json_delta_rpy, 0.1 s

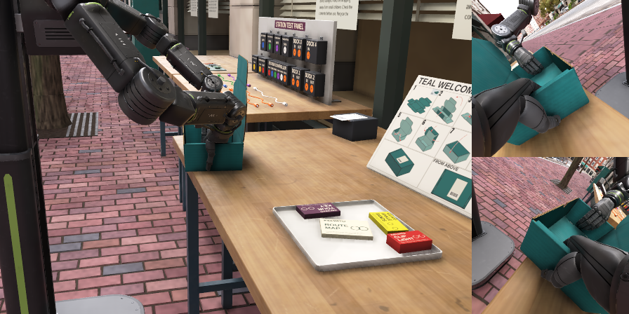R 406 -97 814, -15 -8 -99, -4 100 -8, 4, tips 13 29 103, 18 47 104, 3 45 103, -10 43 101, -23 46 91. L 439 134 823, -16 -12 -98, 9 99 -14, 22, tips 13 -25 103, 17 -59 105, 3 -60 105, -11 -61 102, -23 -60 92. Base. Camera 156 -1387 1236, 24 93 -29, 97 -25 1

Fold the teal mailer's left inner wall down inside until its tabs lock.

{"right": {"grip": 0.00, "index": {"index_x": -0.4, "index_y": -1.2, "index_z": -0.8}}, "left": {"position": {"x": -0.4, "y": -0.4, "z": 0.5}, "grip": 0.05, "thumb": {"thumb_x": -0.1, "thumb_y": -1.5, "thumb_z": -0.9}, "middle": {"middle_x": 0.4, "middle_y": 1.4, "middle_z": -0.1}}}
